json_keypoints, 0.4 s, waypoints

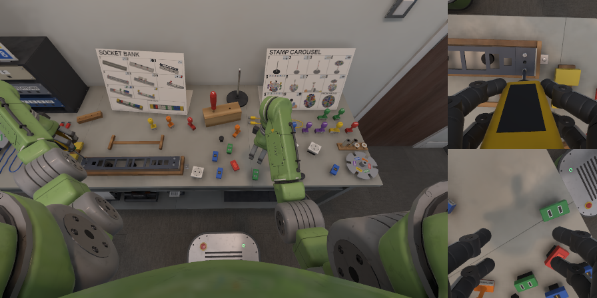R 466 -159 125, 0 0 -100, -84 54 0, 64, tips 18 -40 147, 18 40 146, -18 40 146, -18 -40 146. L 480 604 180, 0 -1 -100, 1 100 -1, 34, tips 19 25 146, 18 -24 146, -18 -22 145, -18 28 145. Base. Camera 100 1 802, 49 -1 -87, -2 -100 0
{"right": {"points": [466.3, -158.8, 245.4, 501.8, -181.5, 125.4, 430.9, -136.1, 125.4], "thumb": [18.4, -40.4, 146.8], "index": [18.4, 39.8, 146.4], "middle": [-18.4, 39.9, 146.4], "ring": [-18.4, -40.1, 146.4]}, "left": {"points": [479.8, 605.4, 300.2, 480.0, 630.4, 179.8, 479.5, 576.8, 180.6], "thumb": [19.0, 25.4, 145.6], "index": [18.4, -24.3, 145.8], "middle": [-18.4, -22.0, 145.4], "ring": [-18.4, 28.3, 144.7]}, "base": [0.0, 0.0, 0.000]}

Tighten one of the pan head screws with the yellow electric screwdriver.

{"right": {"points": [466.1, -158.9, 245.4, 501.5, -181.5, 125.4, 430.9, -136.3, 125.4], "thumb": [18.4, -41.3, 146.8], "index": [18.4, 40.2, 146.3], "middle": [-18.4, 40.2, 146.3], "ring": [-18.4, -40.4, 146.4]}, "left": {"points": [480.0, 605.5, 294.2, 479.9, 623.0, 173.9, 479.6, 584.2, 174.5], "thumb": [18.4, -14.5, 123.8], "index": [20.4, 27.6, 108.0], "middle": [-16.4, 25.8, 112.4], "ring": [-16.4, -10.8, 127.8]}, "base": [0.1, -0.2, 0.000]}
